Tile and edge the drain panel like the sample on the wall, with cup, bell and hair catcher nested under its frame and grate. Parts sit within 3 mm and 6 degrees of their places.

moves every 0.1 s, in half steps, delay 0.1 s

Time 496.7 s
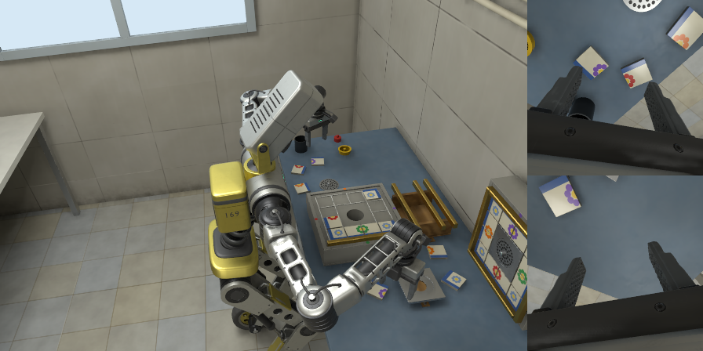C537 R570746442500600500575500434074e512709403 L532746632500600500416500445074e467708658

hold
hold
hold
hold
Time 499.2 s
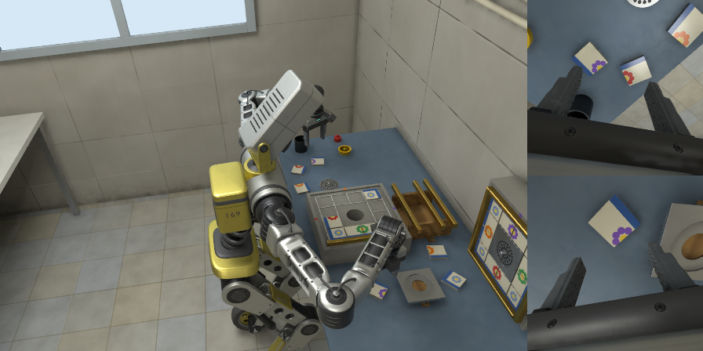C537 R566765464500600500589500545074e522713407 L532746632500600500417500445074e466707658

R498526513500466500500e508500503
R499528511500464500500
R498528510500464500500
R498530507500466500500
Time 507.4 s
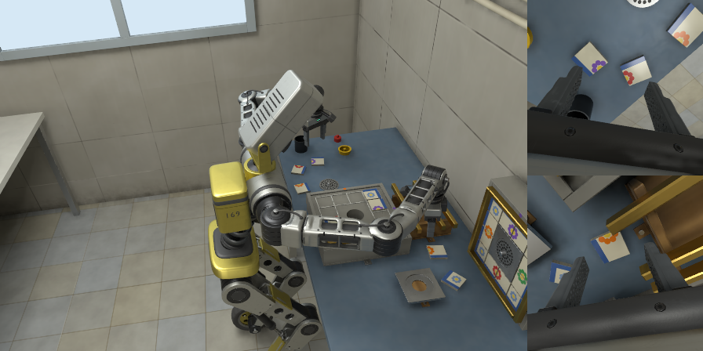C537 R617759508509600499516499599066e561710456 L532746632500600500417500445074e466707658

R524546476499474498500
R512564487500484497500e499520493
R505574496e499528498
R500560500500500500500e497530503
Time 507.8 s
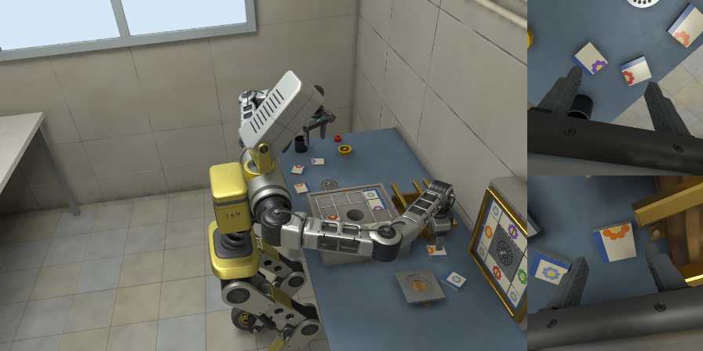C537 R620772504511599500503500600066e561715455 L532746632500600500417500444074e466707658

R498540501e498520504
R500520500e499506498
R500506500
hold
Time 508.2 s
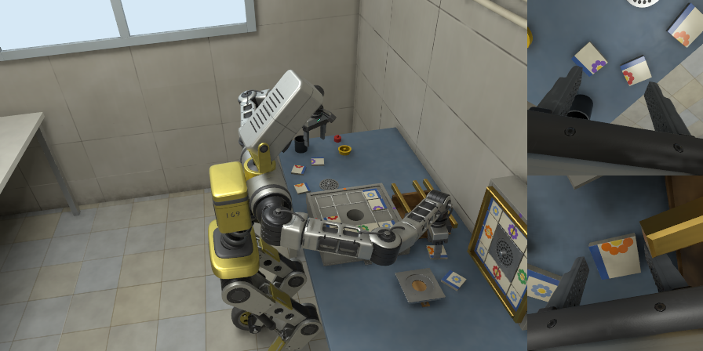C537 R620778504511599500503500600066e561718456 L532746632500600500417500445074e466707658

hold
R497512500
R497524500
R497522500
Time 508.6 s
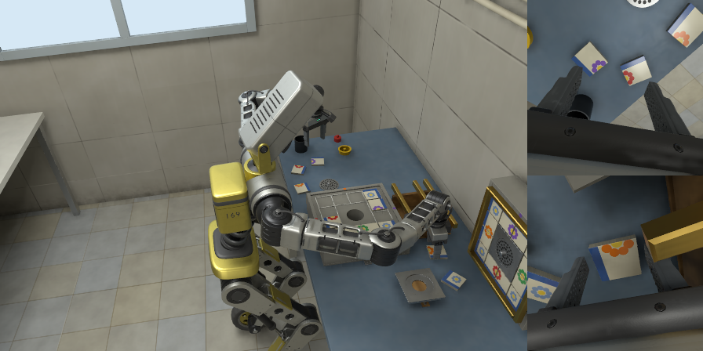C537 R619779504510599500503500600066e561718456 L532746632500600500417500445074e466708658

R498510501500500500460
R500500500500500500460
R500498500500500500460
R500498500500500500490
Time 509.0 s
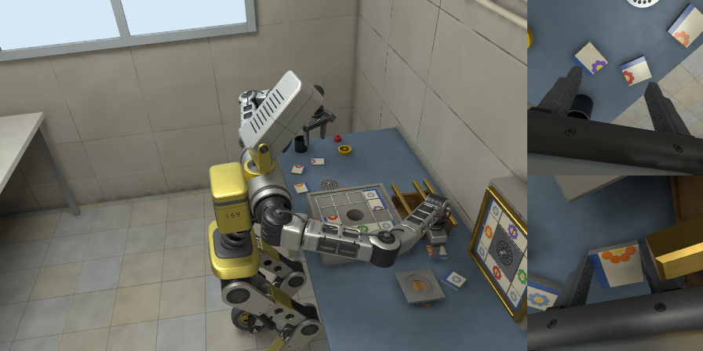C537 R619781504510599500503500600055e561720456 L532746632500600500417500445074e466708658

R500498500500500500490
R500498500500500500490
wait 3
R500478500
R500452500
R500426500
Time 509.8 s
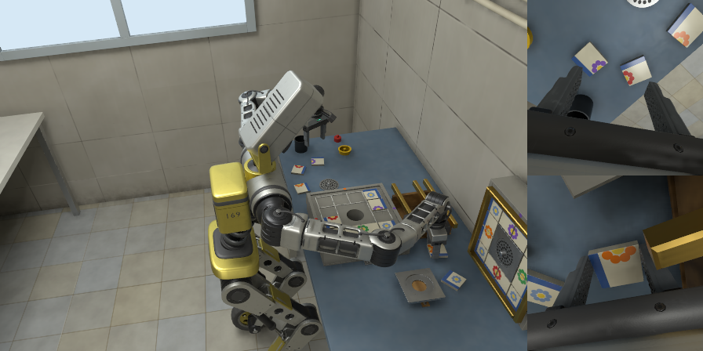C537 R619776504510599500503500600055e561717455 L532746632500600500417500445074e466708658

R498412501500504500500
R494420511500516500500
R487442519500526500500
R481458524500532500500
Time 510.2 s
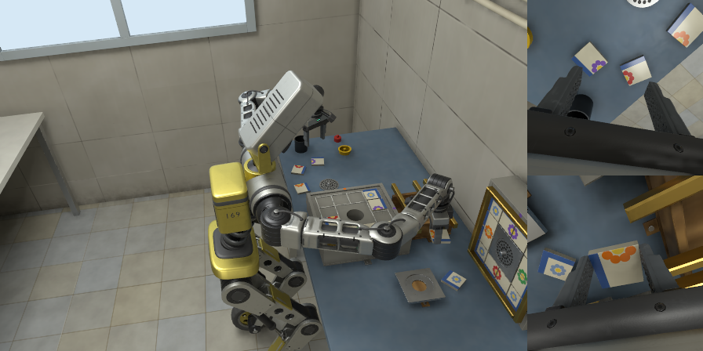C537 R618761506510599499512500599055e561712455 L532746632500600500417500445074e466708658

R481464524500536500500
R480470526500538500500e503478516
R478472527500538500500
R477472528500536500500
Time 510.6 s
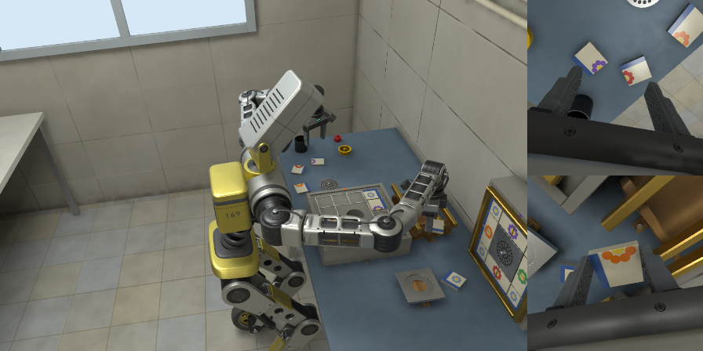C537 R614754511510599496538499592055e562707458 L532746632500600500417500445074e466707658

R477476528498536501500
R477476528500538500500
R475476530500538500500
R474476528500536500500
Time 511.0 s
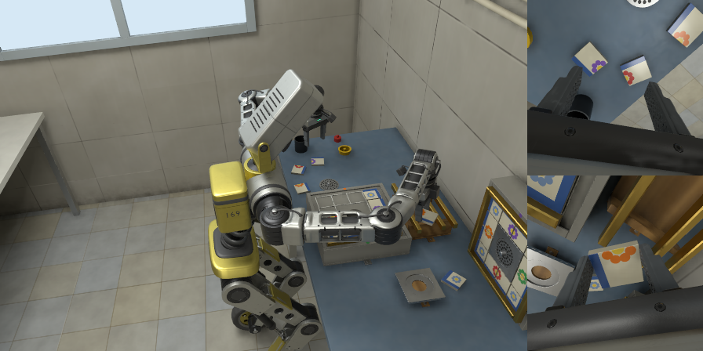C537 R608748518508599493565500576055e563704464 L532746632500600500417500445074e466707658

R473478529500536500500
R471480528500538500500
R471480528500538500500
R470480529500538500500
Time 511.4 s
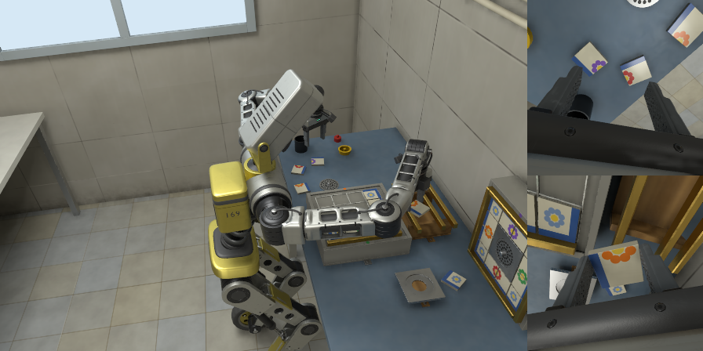C537 R603744524507599491582500558055e563702467 L532746632500600500417500445074e466707658

R470482529500536500500e499474523
R468484528500536500500e496468517
R468484528501538502500e496474517
R467486526501538502500e497480518
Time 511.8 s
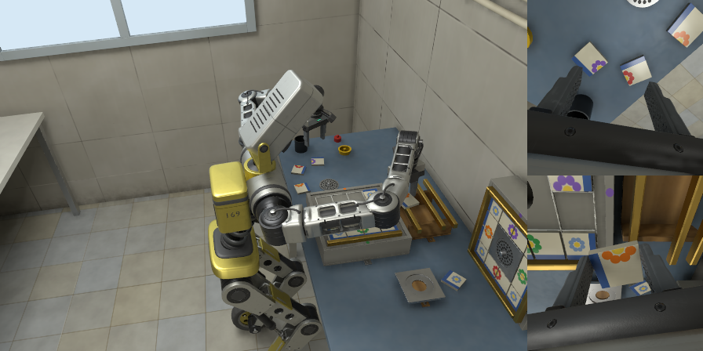C537 R595739531503599490596500529055e562697472 L532746632500600500417500445074e466707658

R466486527498538501500e494474521
R466486527498536501500e494476521
R466488527500536500500
R464492526500538500500
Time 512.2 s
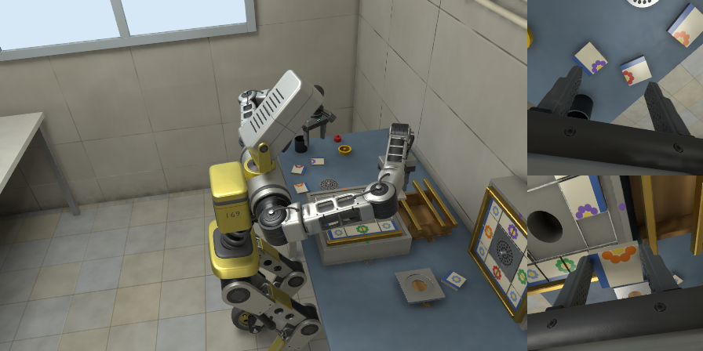C537 R589737536500599489600500505055e562693475 L532746632500600500417500445074e466707658

R463492527500538500500
R463492527500536500500
R464494526500536500500
R463496524500538500500
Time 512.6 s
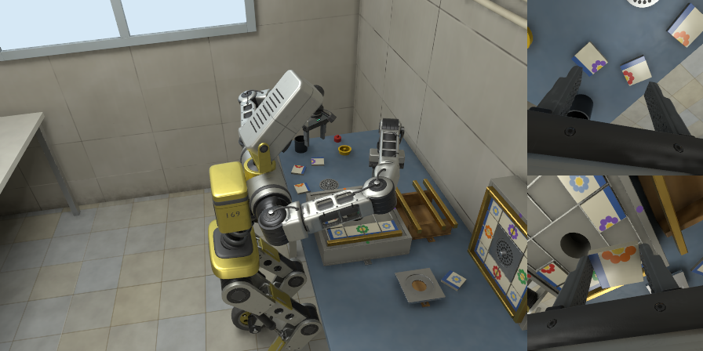C537 R581735542498599490597500477055e561692479 L532746632500600500417500445074e466707658

R461498526500538500500
R461500526500538500500e495490512
R460502524500536500500
R462506523500536500500
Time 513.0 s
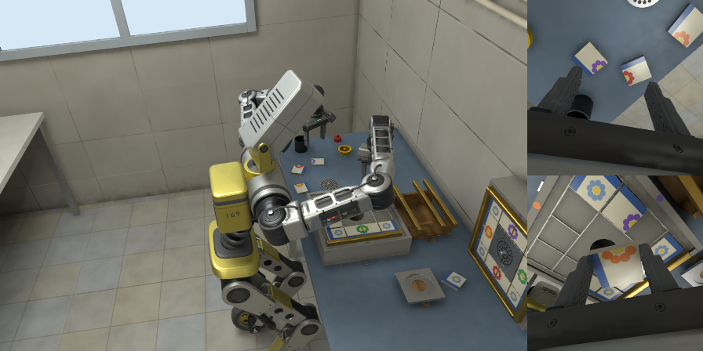C537 R572735548495599491587499450055e560690483 L532746632500600500417500445074e466707658

R462508523501538502500
R462512523501538502500
R463514522498538501500
R463518519498538501500
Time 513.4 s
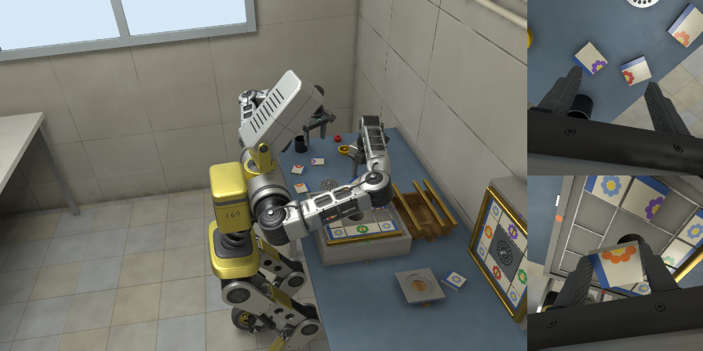C537 R563738553492599493567500425055e560691486 L532746632500600500417500445074e466707658

R466522519500536500500
R469528516500536500500
R471532515500538500500e500504506
R476536513500538500500
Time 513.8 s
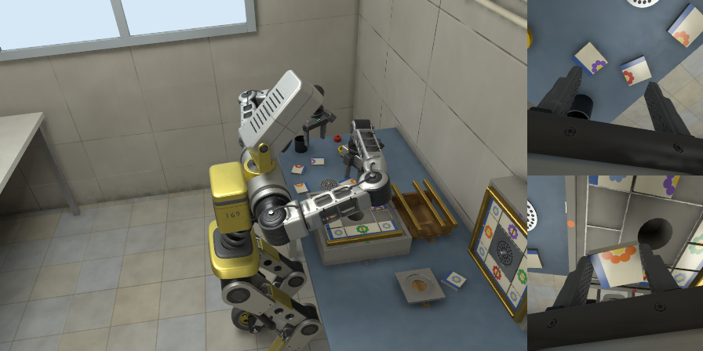C537 R557743557490599495547500411055e560692487 L532746632500600500417500445074e466707658

R479538510500536500500
R485544508500536500500e506524500
R490546506500534500500e507532499
R493542504500524500500e504522499
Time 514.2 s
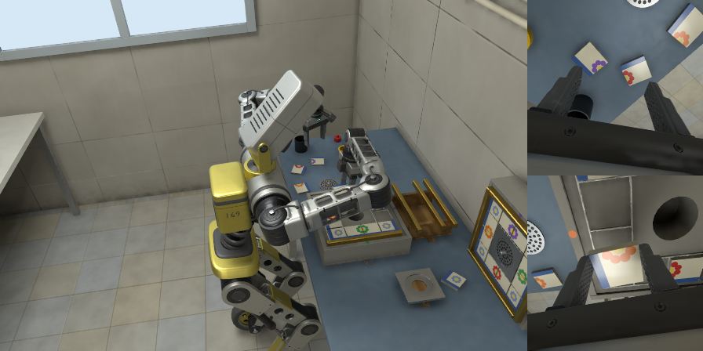C537 R553752559489599497520500402055e560695488 L532746632500600500417500445074e466707658

R496532501500512500500e503516500
R498518501e502510499
hold
hold
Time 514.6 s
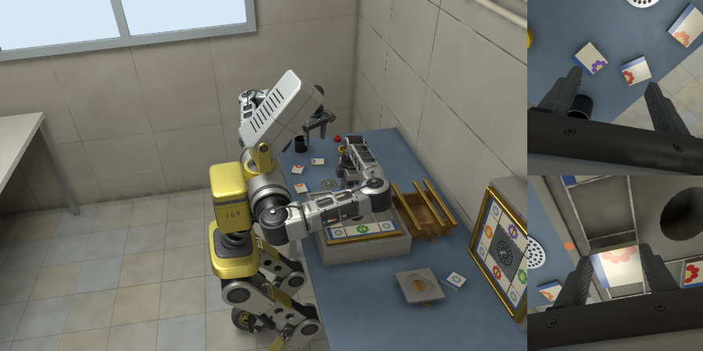C537 R552758559489599498512500401055e561699488 L532746632500600500417500445074e466707658

hold
hold
R503508500
R503516500
R500520500
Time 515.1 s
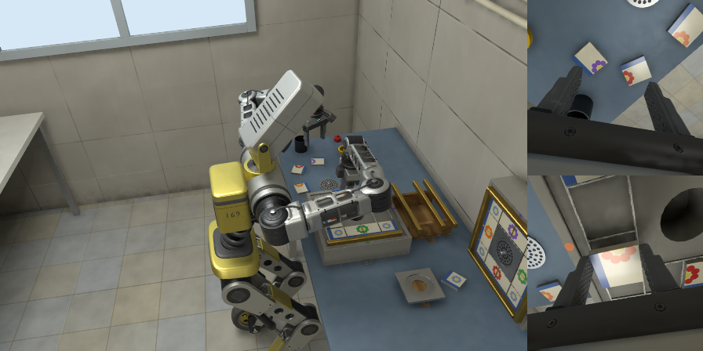C537 R552758560489599498512500401055e561699488 L532746632500600500417500445074e466707658

R500518500
R500514500
R500510500
hold
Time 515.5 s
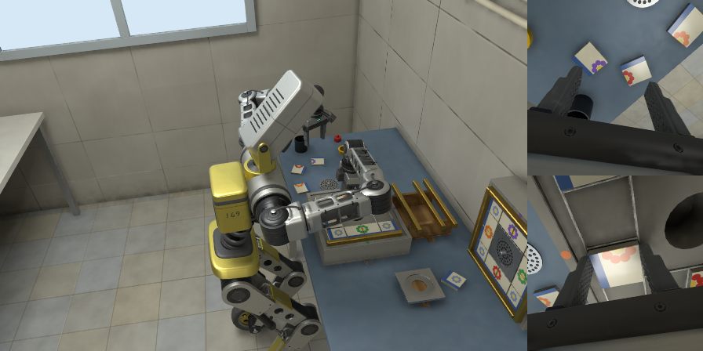C537 R552762560489599498512500401055e561701488 L532746632500600500417500445074e466707658

hold
R500496500
R500492500
hold
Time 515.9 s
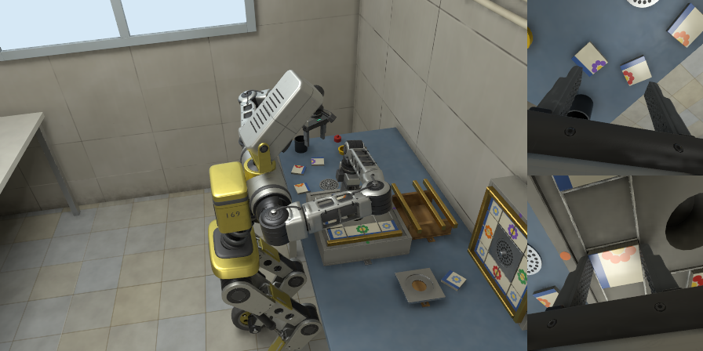C537 R552762560489599498512500401055e562702488 L532746632500600500417500445074e466707658

hold
R500502500
R500504500
R500506500
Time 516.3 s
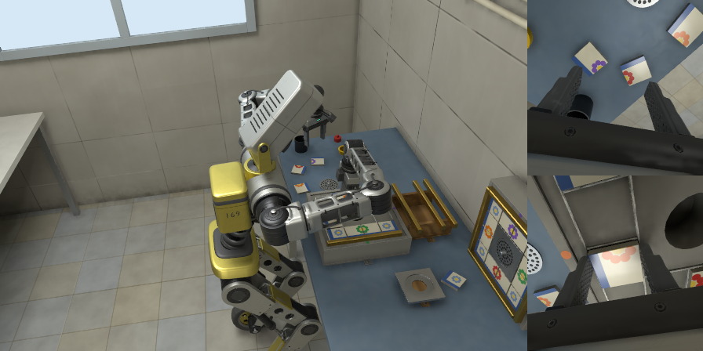C537 R552762560489599498512500401055e561701488 L532746632500600500417500445074e466707658

R500508500
hold
hold
R500504500500500500510
R500504500500500500507
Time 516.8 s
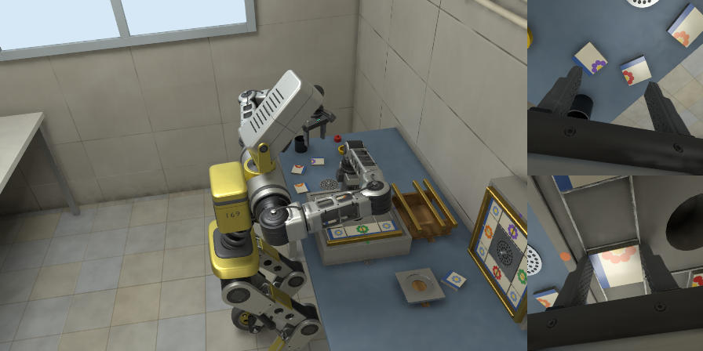C537 R552763560489599498512500401055e562702489 L532746632500600500417500445074e466707658

hold
hold
R500498500
R503482497
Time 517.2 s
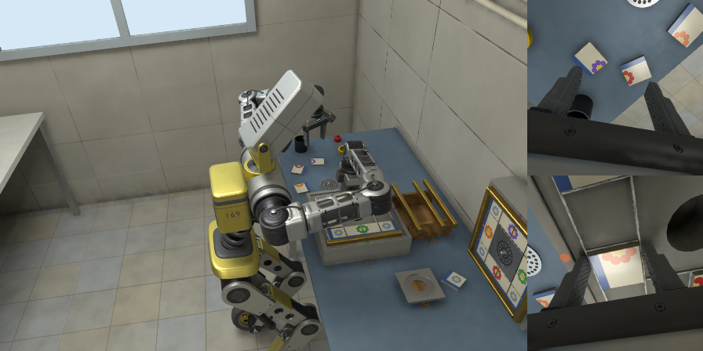C537 R552763560490599498512500401062e562702489 L532746632500600500417500445074e466707658

R509464489500498500500
R529458466500494500500
R552464441502490499512
R567474425500486497500e505484427
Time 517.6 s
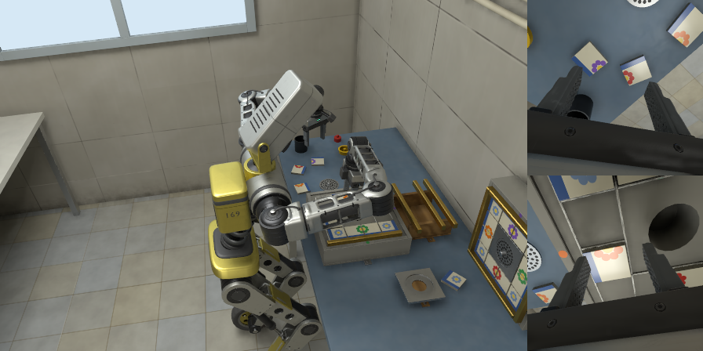C537 R558755552490599498516500401074e562699481 L532746632500600500417500445074e466707658

R572482418500482497500e502490426
R574490417500482497500e499496429
R575494416500484497500
R575498416500484497500
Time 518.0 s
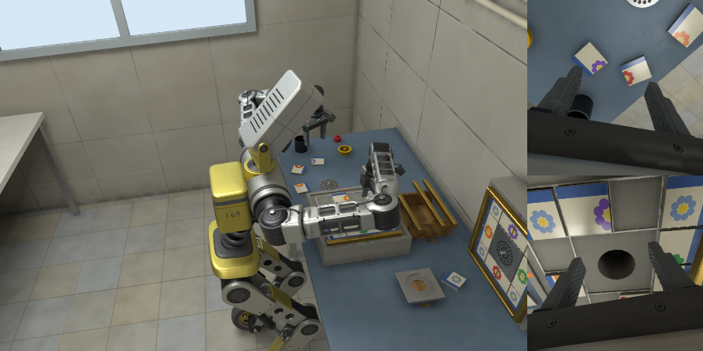C537 R574753534492600498529500404074e562697465 L532746632500600500417500445074e466707658

R574502417500482497500
R574504417500482497500
R575506416500482497500
R575510416500482497500e490504461
